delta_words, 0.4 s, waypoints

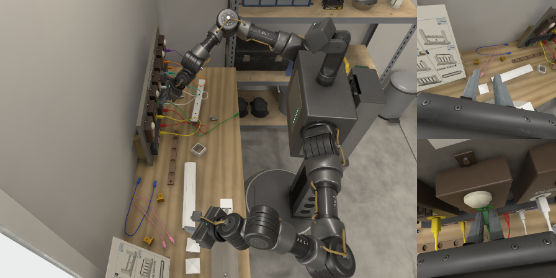R -234 1118 1045, -62 78 0, -1 0 100, 12. L -56 922 340, -61 70 35, 50 0 87, 26. Base. Camera 2101, 0 81 59, 100 0 0

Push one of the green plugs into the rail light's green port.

R left 14 cw 1 tipleft 2 close 12 L left 6 down 3 tipaway 0 B500500500
